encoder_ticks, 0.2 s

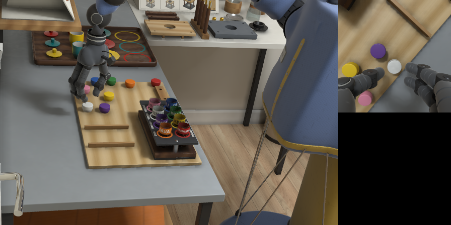R joints 117 11 -116 93 -64 23 126, 800 73 78, 5 5 -100, 69 72 7, 40, tips 0 -32 176, 15 30 178, -15 30 178. Torso joints 508. Base. Camera 727 1701 960, -10 -86 -49, -99 4 13
3385,2175,724,3105,1315,2311,3477,40,0,-32,176,15,30,178,-15,30,178,508,0,0,2048

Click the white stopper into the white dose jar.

3369,2174,721,3105,1321,2295,3478,40,0,-31,176,15,31,178,-15,30,178,508,0,0,2048
